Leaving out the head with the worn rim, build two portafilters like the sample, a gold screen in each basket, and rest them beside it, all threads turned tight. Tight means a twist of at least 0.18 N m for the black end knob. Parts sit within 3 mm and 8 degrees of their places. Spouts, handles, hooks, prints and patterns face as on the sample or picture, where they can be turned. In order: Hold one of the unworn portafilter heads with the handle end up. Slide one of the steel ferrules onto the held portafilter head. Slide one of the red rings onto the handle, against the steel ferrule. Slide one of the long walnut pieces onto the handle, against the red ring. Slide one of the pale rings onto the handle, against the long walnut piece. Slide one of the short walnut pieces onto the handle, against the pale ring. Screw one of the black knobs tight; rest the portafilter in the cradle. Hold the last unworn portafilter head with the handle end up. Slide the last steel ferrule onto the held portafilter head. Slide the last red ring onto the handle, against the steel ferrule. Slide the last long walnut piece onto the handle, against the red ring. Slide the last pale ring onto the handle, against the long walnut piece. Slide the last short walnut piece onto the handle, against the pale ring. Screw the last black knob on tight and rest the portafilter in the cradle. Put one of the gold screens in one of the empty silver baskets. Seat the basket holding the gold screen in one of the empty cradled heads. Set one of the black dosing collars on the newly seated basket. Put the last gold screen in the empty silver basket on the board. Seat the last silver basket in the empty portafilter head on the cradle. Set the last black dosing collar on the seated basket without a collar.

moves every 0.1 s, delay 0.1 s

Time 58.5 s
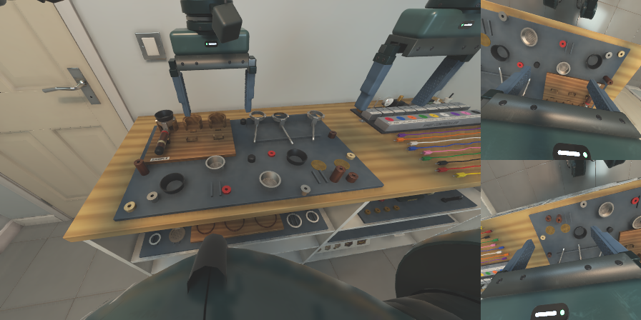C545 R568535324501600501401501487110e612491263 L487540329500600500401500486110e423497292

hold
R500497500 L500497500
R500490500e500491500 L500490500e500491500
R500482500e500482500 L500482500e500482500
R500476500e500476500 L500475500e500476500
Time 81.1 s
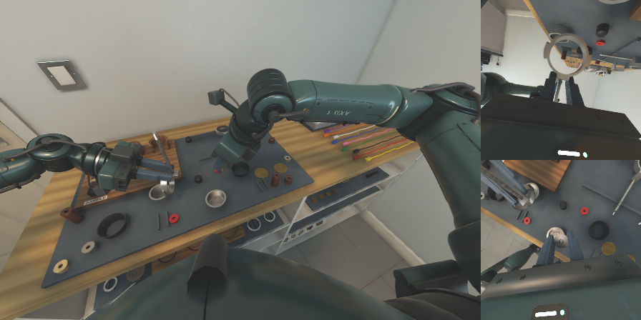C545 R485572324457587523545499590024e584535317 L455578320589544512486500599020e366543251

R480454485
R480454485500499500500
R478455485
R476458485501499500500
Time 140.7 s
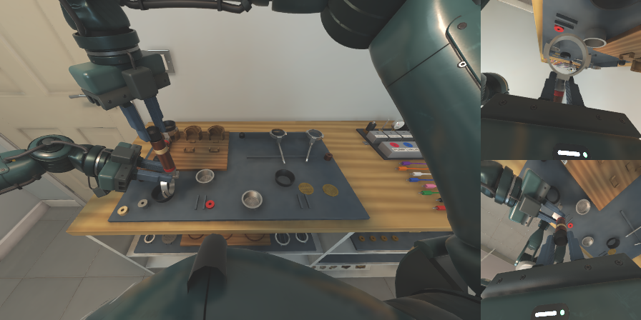C545 R455547320498600504563498577025e530495304 L455579319589544512486501599020e366543251

R500501499498555502500
R499501499498555502500
R499501500498554502500
R500501500499554502500
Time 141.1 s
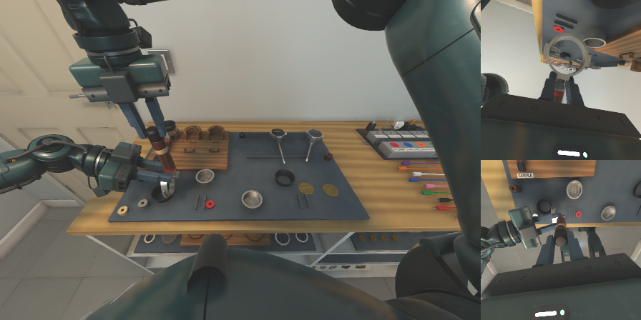C545 R455547320499600504599501510025e529491300 L455579320589544512486500599020e366543251

R500501500499554502500
R500501499499554502500
R499501499499554502500e495489485
R500501500499554502500
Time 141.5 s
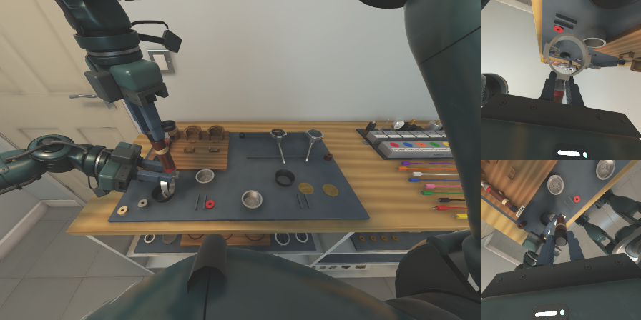C545 R455547320498600503578503438025e528487296 L455579320589544512486500599020e366543251

R500501500499553501500
R500501500499546501500
R500501499500535501500
R500501499500520500500
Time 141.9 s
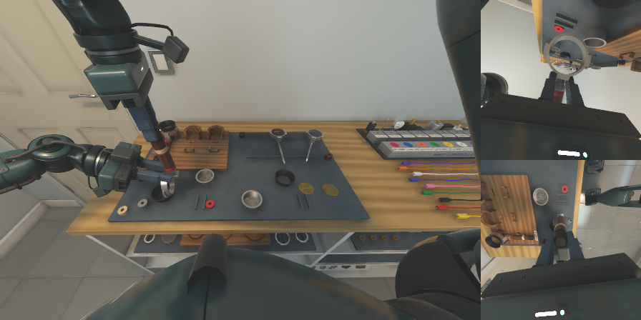C545 R455547320498600503516503401025e525483290 L455579320589544512486500599020e366543251

hold
R500502500499501500500
hold
R500501499499500500510
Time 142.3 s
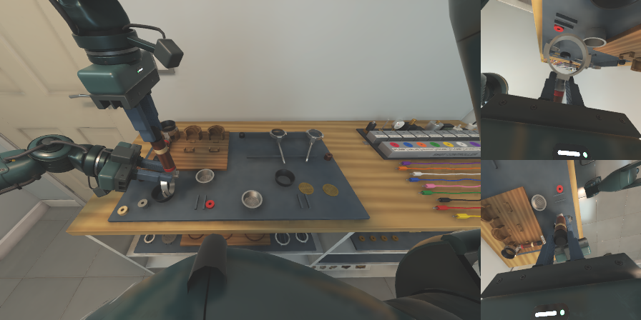C545 R455547320498600504498504400025e524482288 L455579320589544512486500599020e366543251

R500501499499499500509
R500501500500496500500
R501500500500485500500
R501499500500472499500
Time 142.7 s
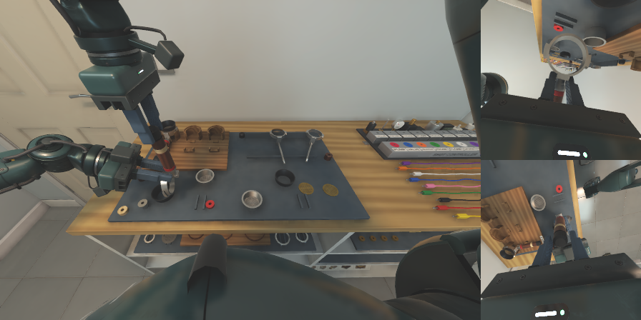C545 R455548320498600503499503400034e525482289 L455578320589544512486500599020e366543251

R500499500501458499500
R500499500501449499500
R500500500501445499500
R500500500501444499500
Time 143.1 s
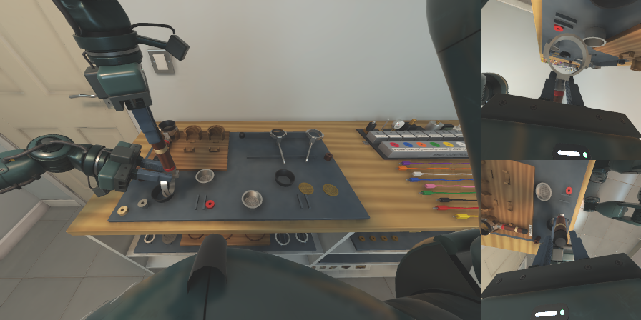C545 R455547320498600503552504414034e527485293 L455579320589544512486500599020e366543251

R500500500501444499500e504509511
R500500500501444498500
R500499500501444498500
R500500500501444499500
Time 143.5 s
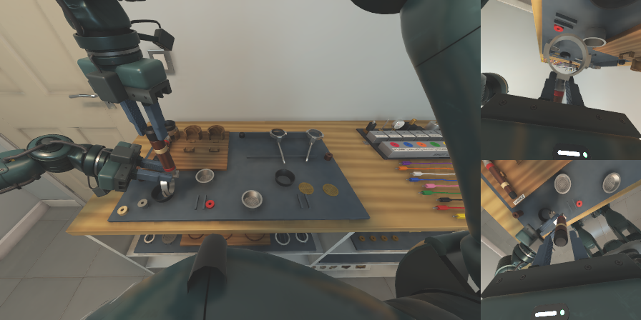C545 R455547320498600503595503468034e529489299 L455579320589544512486500599020e366543251

R500500500500444499500
R500500500501444498500
R500500500501444499500
R500500500501444499500e502508507
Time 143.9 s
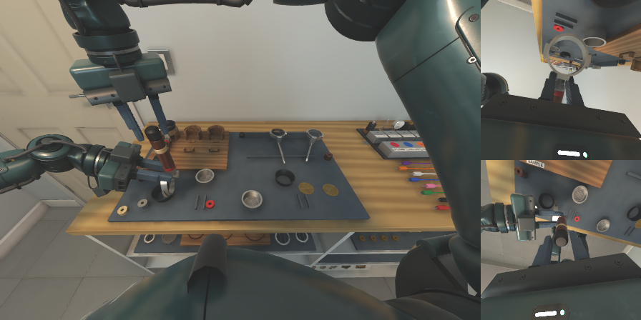C545 R455547320498600503583500555034e529494303 L455579320589544512486500599020e366543251

R501500500501444499500
R500499500501444498500
R500500500500444498500
R500500500500444498500
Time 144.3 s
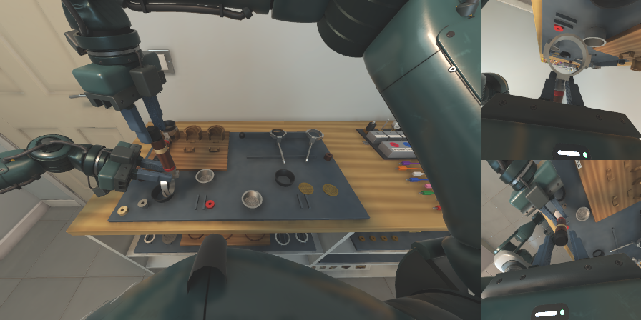C545 R455548320498600503528497596034e530498307 L455579320589544512486500599020e366543251

R500500500501444499500
R500500500501444499500
R500500500501444499500e500506504
R500500500501444499500
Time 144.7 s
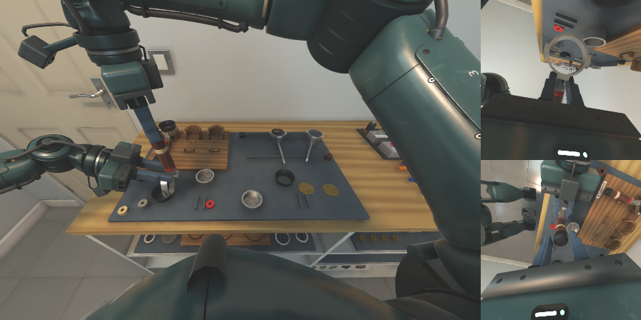C545 R455547320498600503441496581034e530503309 L455579320589544512486500599020e366543251

R500500499501444498500
R500500499501444498500
R500500500501444498500
R500500500500444499500
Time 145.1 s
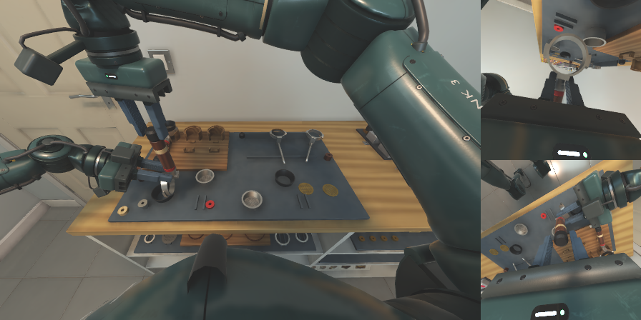C545 R455548320498600503401498513034e529506311 L455579320589544512486500599020e366543251

R500500500501444499500
R500500500501445498500
R500499500501453498500
R500500500500463499466
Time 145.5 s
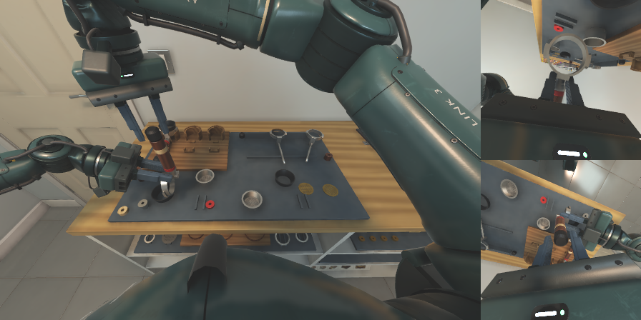C545 R455548320498600503416500446034e529510312 L455579320589544512486500599020e366543251

R500500500500478500500
R501500500500493500500
R500500500500511500500
R500500500500527500500e501493497
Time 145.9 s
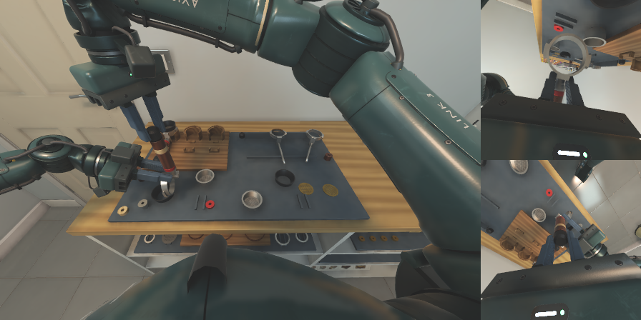C545 R455548320498600503448501415026e529512313 L455579320589544512486500599020e366543251

R500500500500540501500
R500500500499549501500
R500500500499553501500
R500500499499554501500
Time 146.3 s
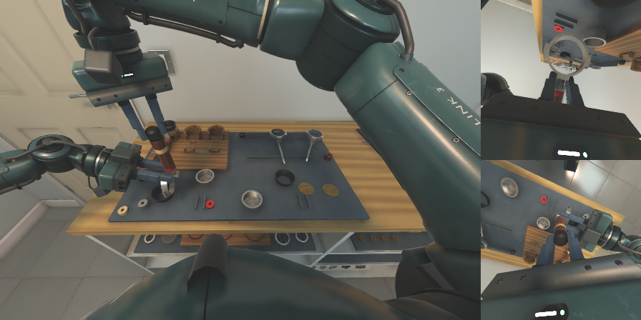C545 R455548320498600503412500452025e529509312 L455579320589544512486500599020e366543251

R500500499499554502500
R500500499499555502500
R500500500499555502500
R500500499499554502500
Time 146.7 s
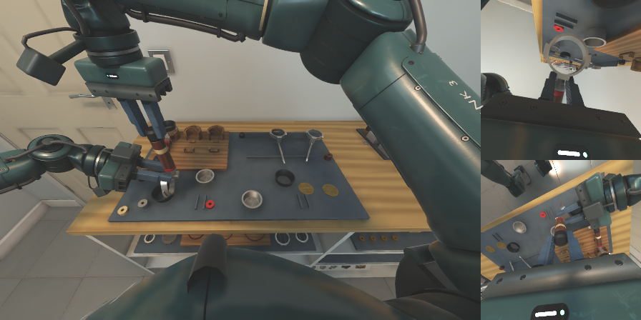C545 R455548320498600504404497528025e529506311 L455579320589544512486500599020e366543251

R500500500499554502500e502490495
R500500499499554502500
R500500499499555502500
R500500499498554502500
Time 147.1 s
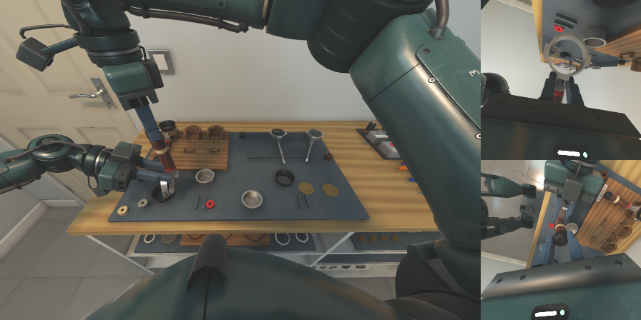C545 R455548320498600504452496587025e530502309 L455579320589544512486500599020e366543251

R500500500498554502500
R500501500498554501500
R500501499499554501500e499488492
R500501499499554501500
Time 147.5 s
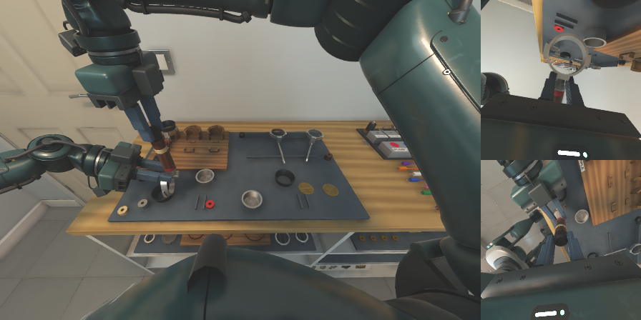C545 R455548321498600504527497596025e530498307 L455579319589544512486501599020e366543251

R500500499499554502500
R500501499498555502500
R499501499498555502500
R499500499499554502500
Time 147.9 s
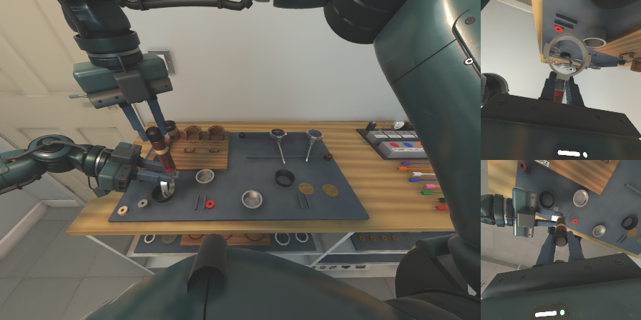C545 R456548320499600504587499549025e530494303 L455579319589544512487500599020e366543251

R499500499499554502500
R500501500499554502500e498488488
R500501500499554502500
R500501500499554502500
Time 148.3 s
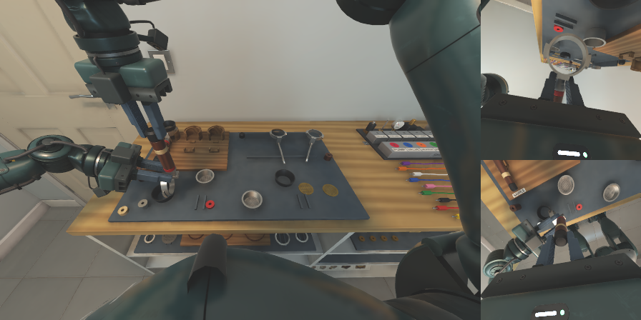C545 R455548320499600503596502473025e528489299 L455579320589544512486500599020e366543251

R500501499499554502500
R500501499499554502500
R500501499499554501500
R499501500499553501500
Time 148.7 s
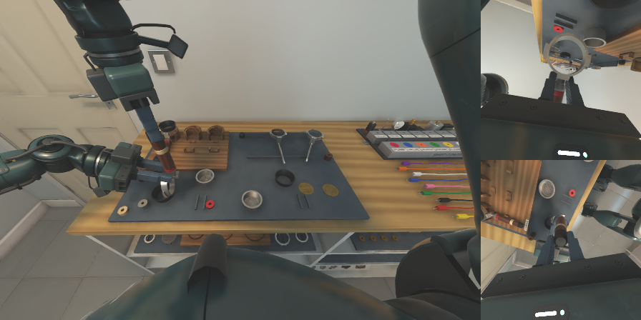C545 R455548320498600503550504413025e527485294 L455579319589544512487500599020e366543251

R500501500499546501500
R500501499499536501500
R500501499499520501500
R500501499499507500500
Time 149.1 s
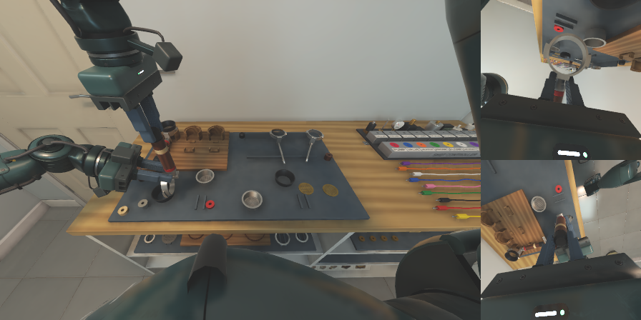C545 R455548321498600504486504401025e525482288 L455579320589544512486500599020e366543251

hold
hold
R501501499499499500510
R502501499499496500509
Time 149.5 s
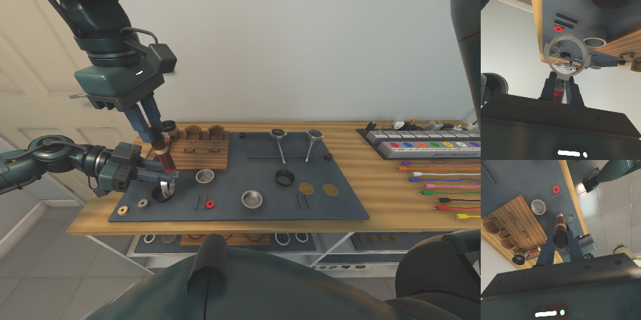C545 R455548320498600504480504402025e524482288 L455579319589544512486500599020e366543251

R502501500499485500500
R501500500500471500500
R500500500501457499500
R500499500501448499500
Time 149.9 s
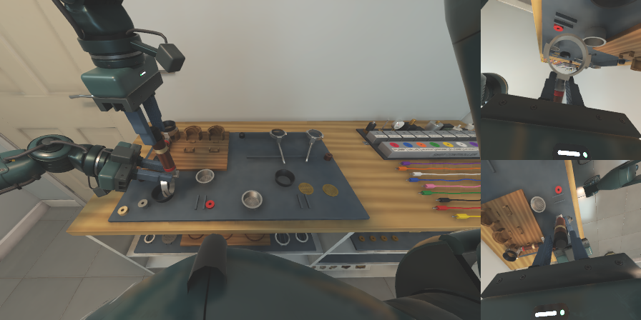C545 R456548320498600503501503400034e526483290 L455579320589544512486500599020e366543251

R500499500501444499500e505509513
R501499500501442499500
R500500500501442498500
R500500500501442498500
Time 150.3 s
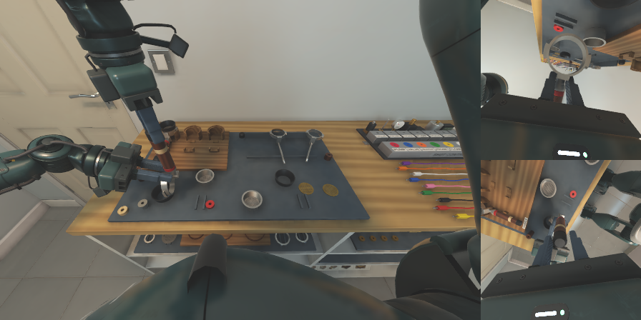C545 R456548320498600503571504430034e528486296 L455579320589544512486500599020e366543251

R500500500501442499500
R500500500501442499500
R500500500501443498500e501510509
R500499500501443498500
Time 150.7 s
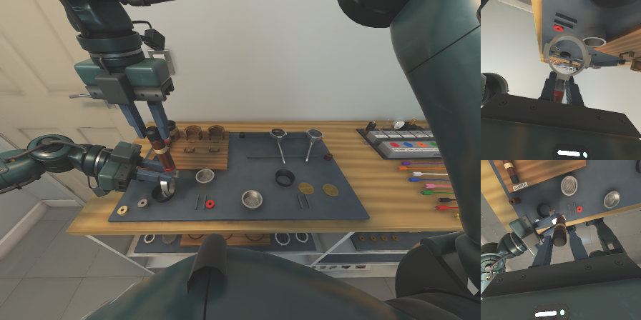C545 R456548320498600503600502506034e530492301 L455579320589544512486500599020e366543251

R500499500501442499500
R500500500500442499500
R500500500500442498500
R500500500501442498500
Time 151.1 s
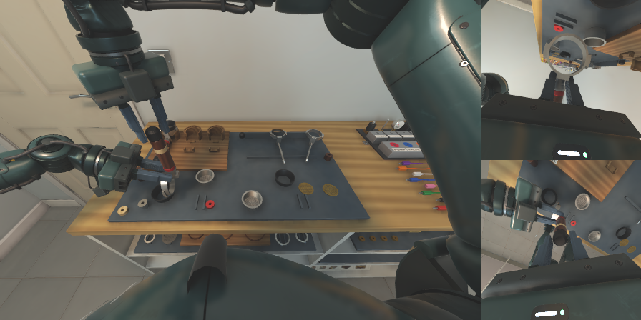C545 R456548320498600503563499577034e531496305 L455579320589544512486500599020e366543251

R500500499501442499500e501508506
R500500499501442499500
R500500500501442499500
R500500500501443498500
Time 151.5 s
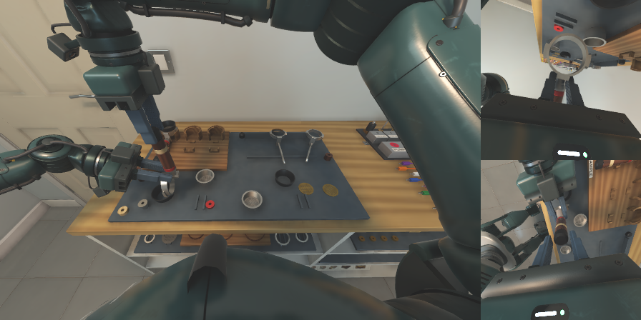C545 R456548320498600503485497599034e531501308 L455579320589544512486500599020e366543251

R500500500501443498500
R500500500501442498500
R500500500500442499500
R500500500500442499500e499506503
